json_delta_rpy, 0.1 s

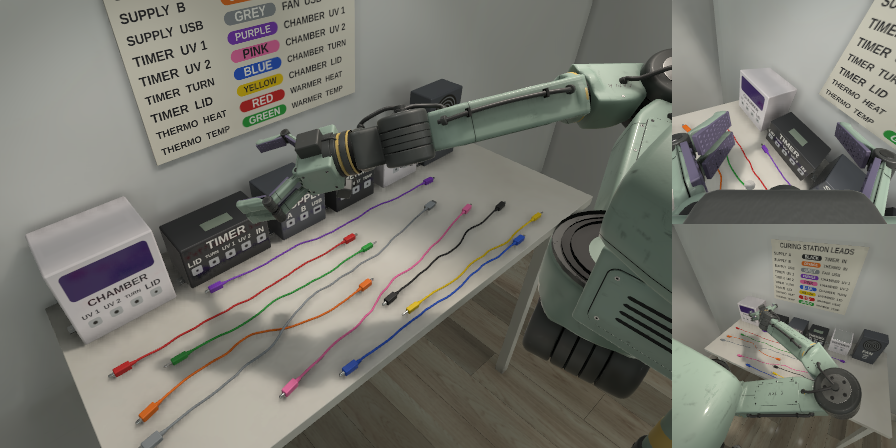R 700 132 264, 71 62 -34, 70 -66 28, 120. Base. Camera 156 394 647, 61 -48 -63, -63 -77 -3

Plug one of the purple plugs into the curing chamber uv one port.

{"arm": {"position": {"x": 0.1, "y": -9.0, "z": -8.5}, "rotation": {"roll": -1.2, "pitch": 3.1, "yaw": -3.6}}}
